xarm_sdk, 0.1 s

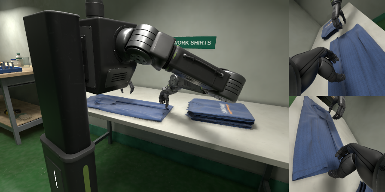R 444 -72 81, 4 6 -100, 47 88 7, 43, tips 12 11 105, 18 67 105, 3 67 105, -11 68 102, -23 69 91. L 422 214 111, -1 0 -100, -55 83 1, 44, tips 12 -11 105, 18 -67 105, 3 -68 105, -10 -68 102, -24 -70 92. Base. Camera -333 -526 408, 75 59 -30, 62 -79 1
right.set_servo_cartesian([444.0, -72.4, 81.5, 175.7, 0.3, 151.9])
right.set_gripper_position(458)
right.move_thumb(12.2, 11.2, 104.5)
right.move_index(17.9, 67.3, 105.2)
right.move_middle(3.1, 67.2, 105.3)
right.move_ring(-10.7, 68.1, 102.2)
right.move_little(-22.9, 69.1, 91.3)
left.set_servo_cartesian([422.2, 213.7, 111.1, 179.6, -0.4, -146.5])
left.set_gripper_position(461)
left.move_thumb(12.3, -11.1, 104.5)
left.move_index(17.7, -67.2, 105.5)
left.move_middle(3.5, -67.8, 105.5)
left.move_ring(-10.5, -68.0, 102.2)
left.move_little(-23.5, -69.7, 92.0)
base.move(0.0, 0.0, 0.0)

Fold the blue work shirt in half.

right.set_servo_cartesian([431.4, -75.1, 81.9, 175.7, 0.3, 157.9])
right.set_gripper_position(459)
right.move_thumb(12.3, 11.1, 104.5)
right.move_index(17.9, 67.5, 105.2)
right.move_middle(3.1, 67.3, 105.3)
right.move_ring(-10.7, 68.3, 102.2)
right.move_little(-22.9, 69.3, 91.3)
left.set_servo_cartesian([452.6, 182.8, 110.4, 179.0, -0.1, -149.5])
left.set_gripper_position(463)
left.move_thumb(12.4, -10.9, 104.5)
left.move_index(17.6, -67.4, 105.5)
left.move_ring(-10.5, -68.2, 102.2)
left.move_little(-23.5, -69.8, 91.9)
base.move(-0.1, -0.1, 0.0)
